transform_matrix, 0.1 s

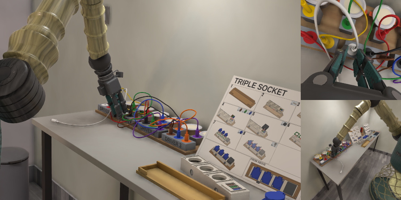R 885 -156 898, 33 -24 -91, -57 -82 1, 25. Camera -928 -932 1422, 92 32 -24, 34 -94 4
matrix: 0.749 -0.574 0.331 0.885 -0.520 -0.819 -0.242 -0.156 0.410 0.009 -0.912 0.898; gripper: 0.025

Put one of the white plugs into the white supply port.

matrix: 0.750 -0.573 0.330 0.885 -0.521 -0.820 -0.239 -0.157 0.408 0.007 -0.913 0.899; gripper: 0.028
